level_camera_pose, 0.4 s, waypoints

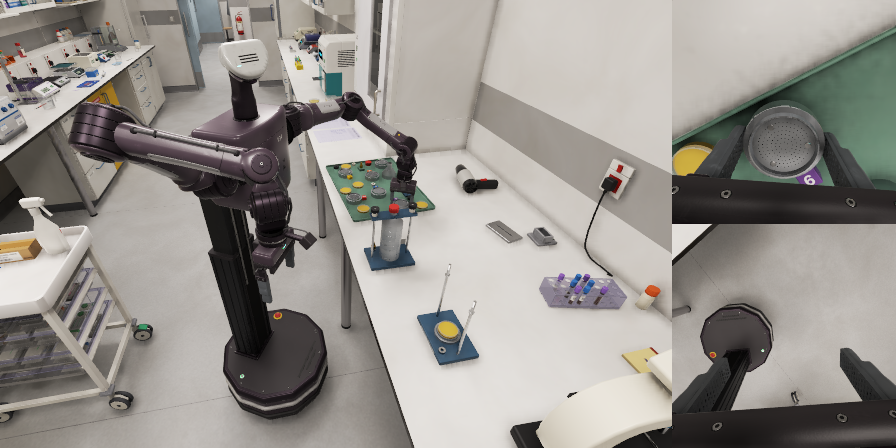R -139 586 581, 0 100 0, -32 0 -95, 110. L 292 871 1341, 0 100 0, -95 0 30, 75. Base. Camera 901, -1 59 81, 100 1 0
R465646395500600500468500405110 L573718585500600500405500530075 B500500500

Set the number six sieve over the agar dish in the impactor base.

L572695577500600500401500490069
